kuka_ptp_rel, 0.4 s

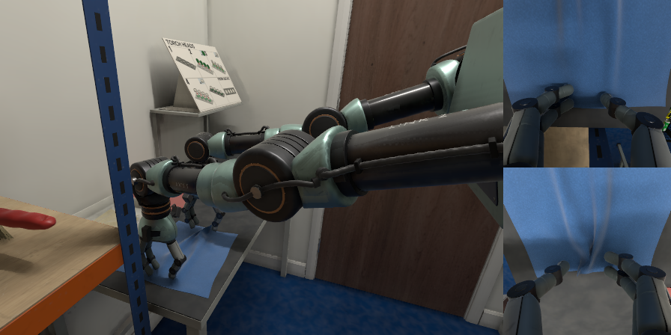R joints 60 -12 21 -6 -82 7, 662 -111 784, 0 1 -100, 100 6 0, 48, tips 0 -34 146, 12 32 147, -12 32 147. L joints 59 -15 20 -8 -80 17, 649 83 771, -1 1 -100, -100 -6 1, 37, tips 0 28 145, 12 -27 146, -12 -27 147. Torso joints 675. Base. Camera 261 469 1216, 38 -86 -34, -91 -41 3

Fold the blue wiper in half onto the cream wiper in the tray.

R: PTP_REL {A1 3.84, A2 0.11, A3 -7.07, A4 0.69, A5 3.29, A6 0.42}
R: GRIP(48.1)
L: GRIP(37.4)
